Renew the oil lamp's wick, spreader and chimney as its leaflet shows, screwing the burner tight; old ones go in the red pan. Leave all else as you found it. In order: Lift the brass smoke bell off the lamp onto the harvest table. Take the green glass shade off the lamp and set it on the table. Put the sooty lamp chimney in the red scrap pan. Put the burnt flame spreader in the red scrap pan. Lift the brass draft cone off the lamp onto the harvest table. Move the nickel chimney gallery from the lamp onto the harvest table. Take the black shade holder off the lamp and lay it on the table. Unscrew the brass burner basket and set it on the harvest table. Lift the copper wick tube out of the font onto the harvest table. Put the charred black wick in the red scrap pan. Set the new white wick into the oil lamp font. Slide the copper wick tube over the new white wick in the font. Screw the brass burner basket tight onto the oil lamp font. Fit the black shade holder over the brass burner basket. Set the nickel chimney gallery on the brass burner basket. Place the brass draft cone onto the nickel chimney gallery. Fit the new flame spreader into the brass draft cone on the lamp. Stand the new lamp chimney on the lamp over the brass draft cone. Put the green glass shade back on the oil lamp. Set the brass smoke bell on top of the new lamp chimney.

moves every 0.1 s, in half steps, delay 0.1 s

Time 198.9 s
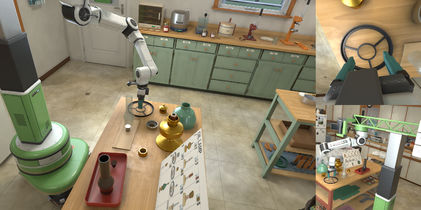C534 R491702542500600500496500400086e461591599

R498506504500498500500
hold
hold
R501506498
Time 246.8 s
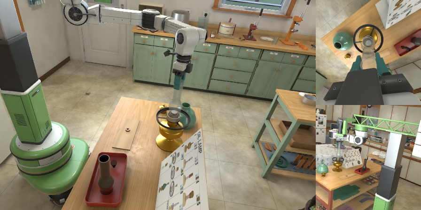C534 R538621467500600500455500411041e498563539

R498508499
R500508500
R500508500
R500508500
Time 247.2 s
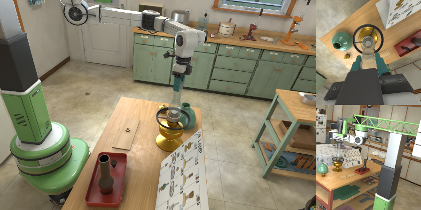C534 R538623467500600500456500410041e498564539

R500506500
hold
hold
R497500501500500500521
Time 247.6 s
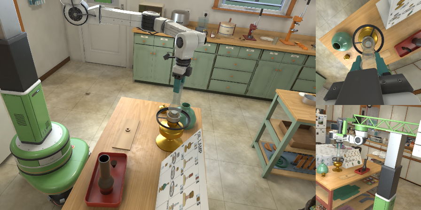C534 R538625467500600500456500410041e498565539

hold
hold
R500500500
hold
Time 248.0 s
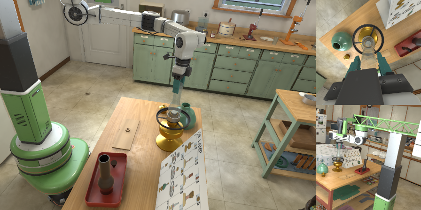C534 R538625467500600500456500410055e498565539

hold
hold
hold
R500482500
R500460500500500500518
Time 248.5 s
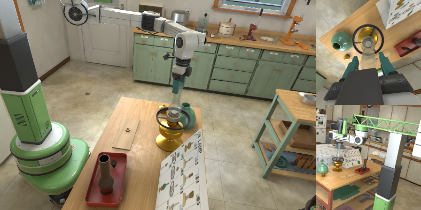C534 R538625467500600500456500410062e498565539

R500430500500498496500
R498412504498496490500e497442521
R489420522497494483500
R479446539495490478500
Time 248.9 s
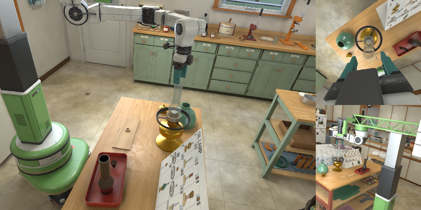C534 R537609468505600499458501409075e498557541

R466494555494488472500
R459536565494488471500
R458562568494488471500e470522597
R460572563493488470500e470526583
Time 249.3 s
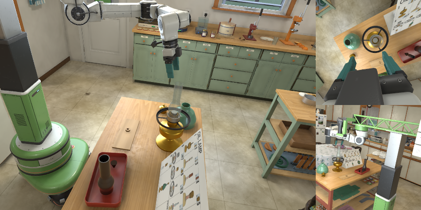C534 R530611480526596496466506406080e494554559

R463576562493486470500e467528575
R465580558493486470500
R469582558495488469500
R476580557494488468500
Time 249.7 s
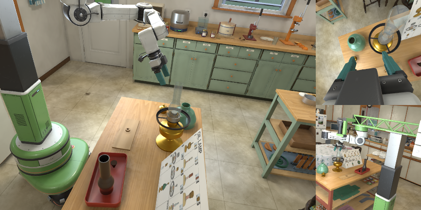C534 R522628493549587495477507403080e487561576

R487584558494486468500e465566543
R497586556494486468500e464570538
R512588553494486468500e461578530
R528586552494486468500e460580523
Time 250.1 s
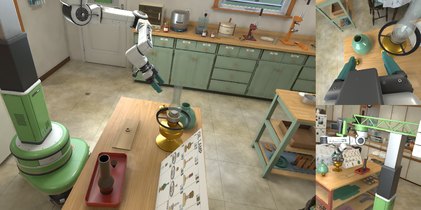C534 R520646505568573497489506401080e479575585

R549582544495486469500e466576510
R566574537495488469500e472572497
R577562529495488469500e480566486
R576550522496488471500e489560477
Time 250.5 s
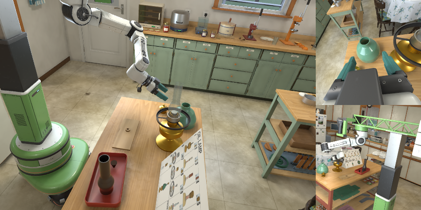C534 R532663514584555501500503400080e472591588

R563534513497490479500e496544476
R543520508498494486500e498528481
R524506505
hold
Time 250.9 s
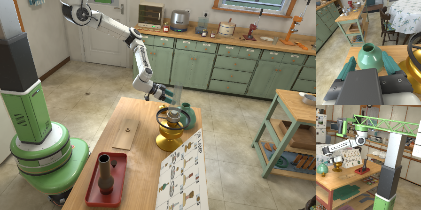C534 R543670516590543505506500400080e470601584

hold
hold
R507502499
R516506499
R527512500501500498500
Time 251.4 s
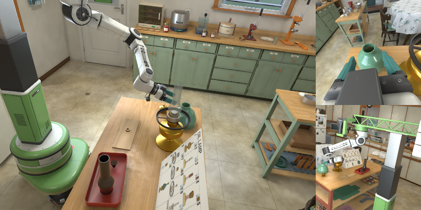C534 R544670517590543505506500400080e470601583

R537516502
R543518503e514502480
R545520504e516500477
R546520502e514504476
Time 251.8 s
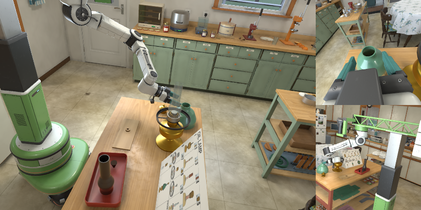C534 R552674517591542505506500400080e472603579

R546520502e512506475
R543520503e512506475
R538518503e511504477
R529514501
